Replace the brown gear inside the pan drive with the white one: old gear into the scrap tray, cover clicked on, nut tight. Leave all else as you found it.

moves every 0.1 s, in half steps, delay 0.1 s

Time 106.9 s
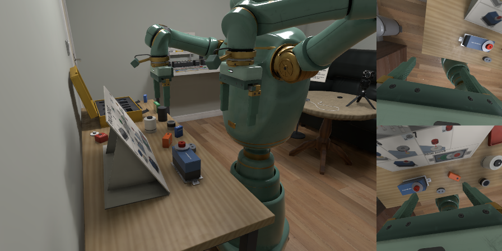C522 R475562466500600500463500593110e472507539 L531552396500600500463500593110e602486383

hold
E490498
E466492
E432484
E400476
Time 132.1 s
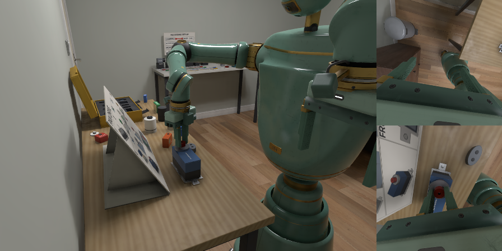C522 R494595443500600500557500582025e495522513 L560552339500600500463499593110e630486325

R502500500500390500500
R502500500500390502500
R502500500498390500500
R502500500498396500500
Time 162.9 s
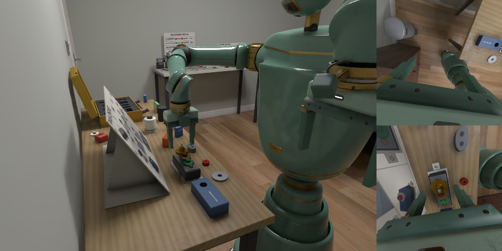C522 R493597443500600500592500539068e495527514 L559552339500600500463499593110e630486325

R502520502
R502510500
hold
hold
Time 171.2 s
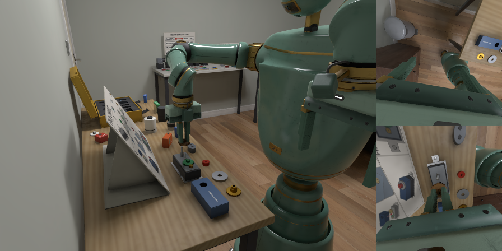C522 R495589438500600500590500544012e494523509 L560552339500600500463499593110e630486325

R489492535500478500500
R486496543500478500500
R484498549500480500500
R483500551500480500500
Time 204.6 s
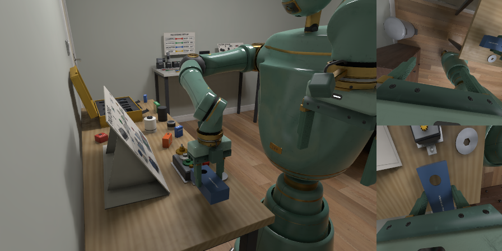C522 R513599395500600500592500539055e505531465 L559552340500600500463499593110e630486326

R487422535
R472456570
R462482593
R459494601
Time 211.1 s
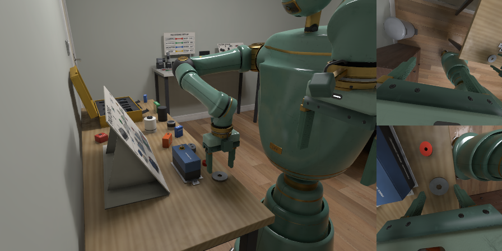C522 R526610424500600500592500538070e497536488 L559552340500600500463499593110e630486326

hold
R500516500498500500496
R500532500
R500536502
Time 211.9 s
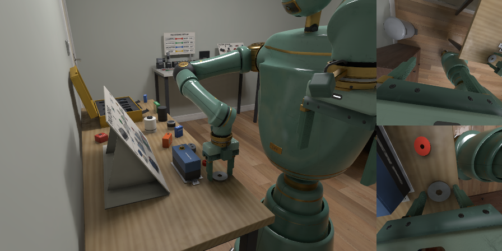C522 R526618424500600500592500538066e498541488 L559552340500600500463499593110e630486326

hold
R500500500500500500478
hold
hold
hold
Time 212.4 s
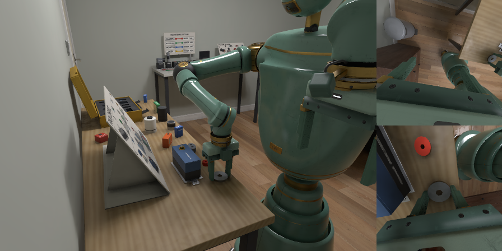C522 R526618424500600500592500538053e498541488 L559552340500600500463499593110e630486326

R502488502
R502470502
R500448500500502500500
R500426500
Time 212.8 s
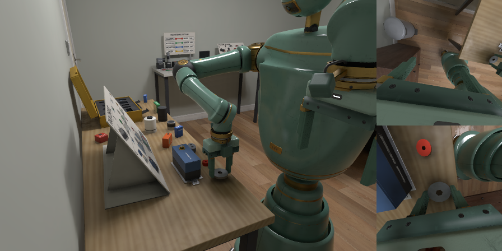C522 R526614424500600499593500538053e497539488 L559552340500600500463499593110e630486326

R500414502502502500500
R498408502502502500500
R481422510500504500500
R454442526500504500500
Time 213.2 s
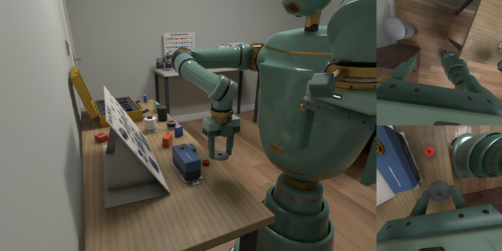C522 R525595424500600499593500536053e496528489 L559552340500600500463499593110e630486326

R430466540
R418486547500504500500
R413496551
R413498551
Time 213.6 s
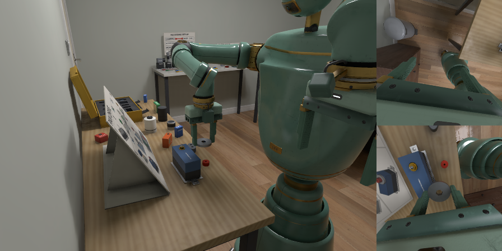C522 R510589433501600499594500534053e495522502 L559552340500600500463499593110e630486326

R424508544502504500500
R439522533
R460532523500504502500
R485530509500502502500
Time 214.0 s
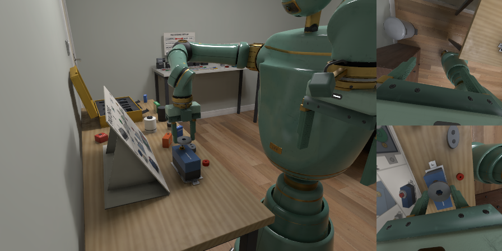C522 R495592442501600500595499532053e496522513 L559552340500600500463499593110e630486326

R498520502
hold
R502502500
hold
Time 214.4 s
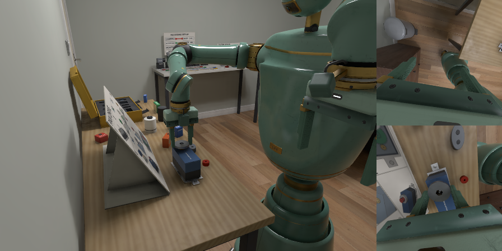C522 R494596443500600500595500531053e496525513 L559552340500600500463499593110e630486326

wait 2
R502500500
R502504500
R502508500
R500510500
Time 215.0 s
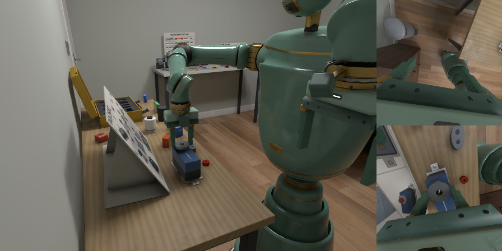C522 R494597443500600500595500531053e496525513 L559552340500600500463499593110e630486326

R500498500
hold
hold
hold
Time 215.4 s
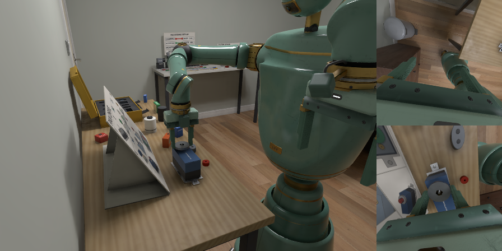C522 R494597443500600500595500531053e496525513 L559552340500600500463499593110e630486326

hold
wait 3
R500500502
R500502502
R500506502
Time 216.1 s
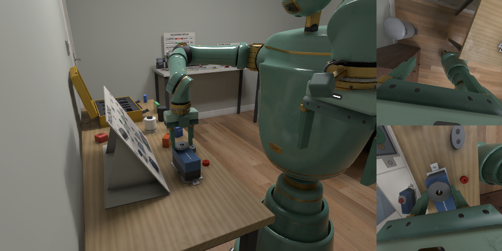C522 R494597443500600500595500531053e496525513 L559552340500600500463499593110e630486326

R500508500
R502508500
R502504500
hold
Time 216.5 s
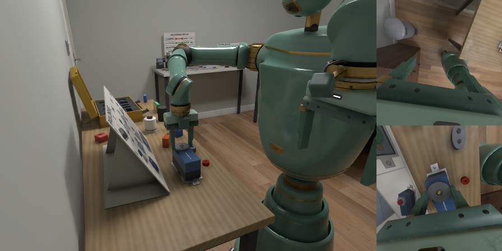C522 R494599443500600500595500531053e496526513 L559552340500600500463499593110e630486326

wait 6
R500500500500498500512
hold
hold
hold
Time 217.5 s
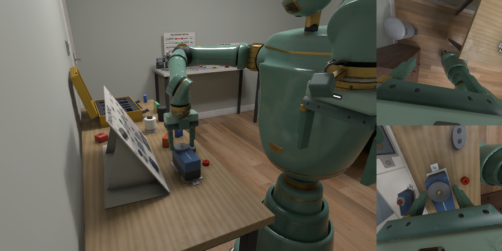C522 R494599443500600500595500532065e496526513 L559552340500600500463499593110e630486326

R502492500500498500500
R502482500500492500500
R504470502500482500500
R508460503500474500500
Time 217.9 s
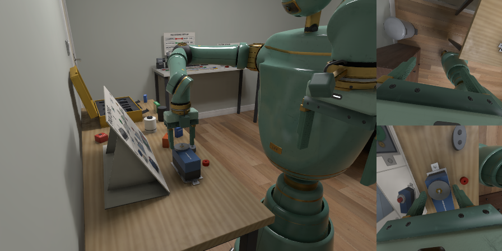C522 R494596443500600500593500536065e496525513 L559552340500600500463499593110e630486326

R518460503500468500500
R528470504500466500500
R540482505500466500500
R549492508500466500500
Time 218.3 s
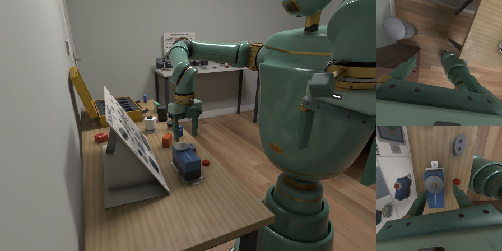C522 R498589443500600500582500557065e496520514 L559552340500600500463499593110e630486326

R555498509500466500500
R557502509500466500500
R552510506500466500500
R542518504500466500500
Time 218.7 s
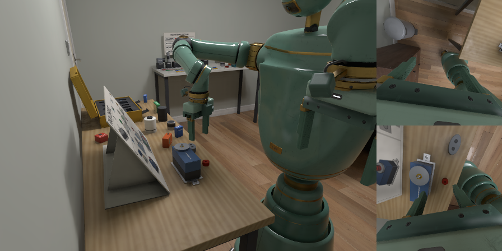C522 R510589445500600500564501576065e497518515 L559552340500600500463499593110e630486326

R528528504500466498500
R516538503500466498500
R508544501500466500500
R504548500500464500500
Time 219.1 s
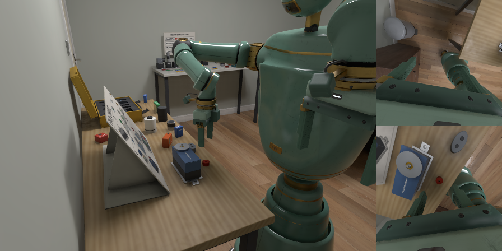C522 R515596445500600500543500590065e496520513 L559552340500600500463500593110e630486326

R502548500500466500500
R500546500500468500500
R500538500500474500500
R500528500500480500500
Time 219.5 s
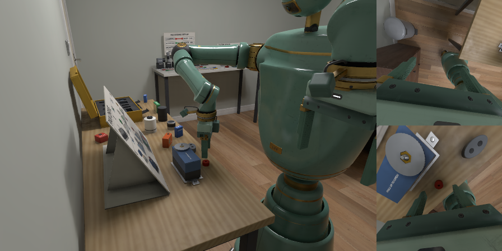C522 R515607445500600500519500598065e495525510 L559552340500600500463499593110e630486326

R502516502500488500500
R502506500
R500500500
hold
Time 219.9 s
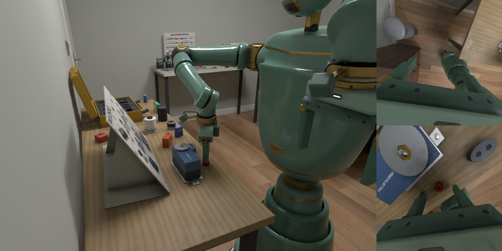C522 R516610445500600500511500599065e495527509 L559552340500600500463499593110e630486326

hold
R500516500498500500473
R500532500
R502534500
R502528500
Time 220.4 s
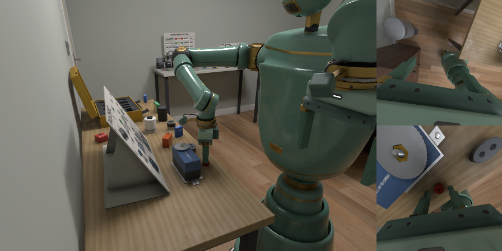C522 R515613445500600500511500599038e495529509 L559552340500600500463499593110e630486326

R502516500
hold
R500500500
hold
R500500500500500502462
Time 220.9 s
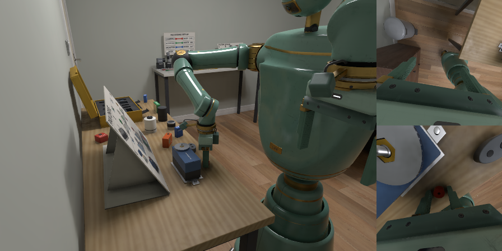C522 R515617445500600500511500599038e495532508 L559552340500600500463499593110e630486326

hold
hold
hold
R500496500
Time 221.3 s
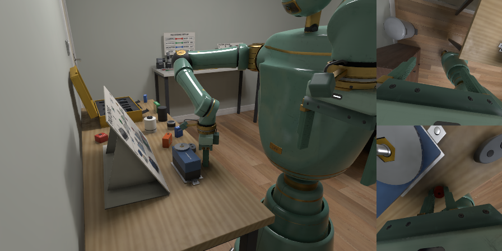C522 R515617445500600500511501599023e495532508 L559552340500600500463499593110e630486326

R500486500500494500500
R500472502500486500500
R502454502500476500500
R502442502502468500500
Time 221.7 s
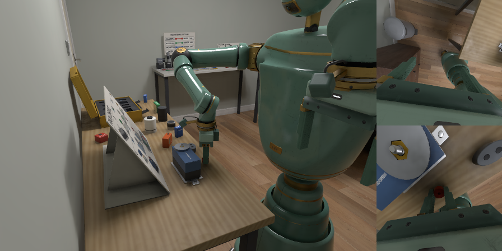C522 R515613445500600499504501600023e495529508 L559552340500600500463499593110e630486326

R502436500502466500500
R502434500500466500500
R498434500500464500500
R496438502502464500500
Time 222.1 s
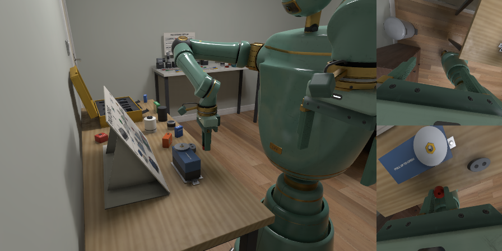C522 R515599445499600499478501598023e496519510 L559552340500600500463499593110e630486326

R484448499502464500500
R470460495500464500500
R452476494500464498500
R438490493500464500500
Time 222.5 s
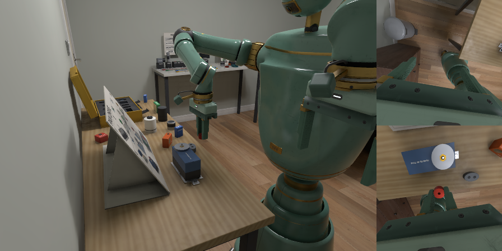C522 R511589445500600499452500588023e498510512 L559552340500600500463499593110e630486326

R432498492500464502500
R436502493500464502500
R452510494500466500500
R468518495500468500500
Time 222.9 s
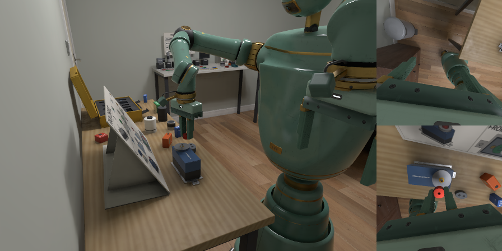C522 R497589443500600500430500572023e498509512 L559552340500600500463499593110e630486326

R484518499500474502500
R494516499500482502500
hold
hold
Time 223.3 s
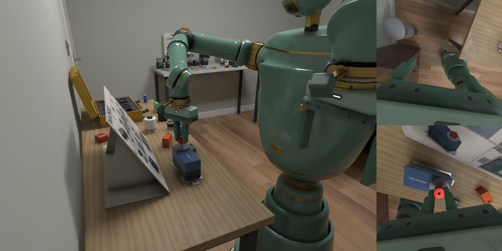C522 R493593443500600500419500559023e497511510 L559552340500600500463499593110e630486326

hold
R500500502
R500502502
R502506502
R502508502
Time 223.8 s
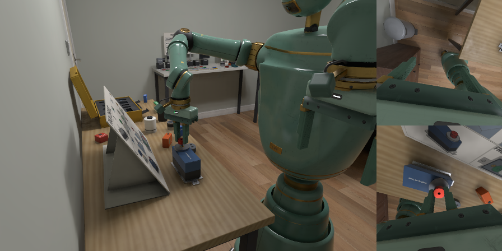C522 R493593443500600500419500559023e497511510 L559552340500600500463499593110e630486326

R500508500
R500508500
R502508500
hold
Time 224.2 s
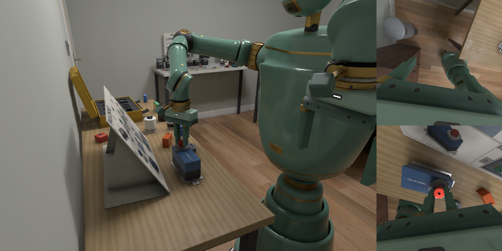C522 R494595443500600500419500559023e497512510 L559552340500600500463499593110e630486326

hold
R500502502500546500500
R500502502500592500500
R500502502500612500500
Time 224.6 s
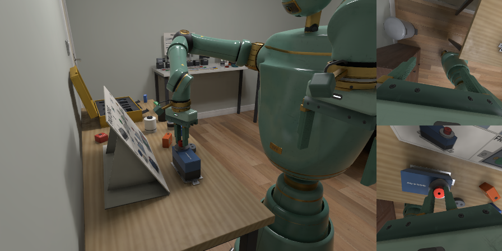C522 R494595443500600500435500576023e497513510 L560552340500600500463499593110e630486326

R500502502500612500500
R500502502500612500500
R500502502500612500500
R500502502500612500500
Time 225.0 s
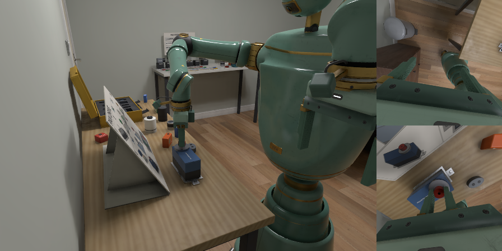C522 R494595443500600500512500599023e496516511 L560552340500600500463499593110e630486326

R500502502500612500500
R500502502500614500500
R500502502500614500500
R500502504500612500500
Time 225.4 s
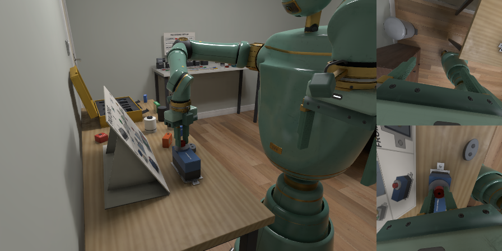C522 R494595443499600500582500557023e496520512 L559552340500600500463499593110e630486326

R500502504500612500500
R500502504500614498500
R500502504500612498500
R500502504500612500500
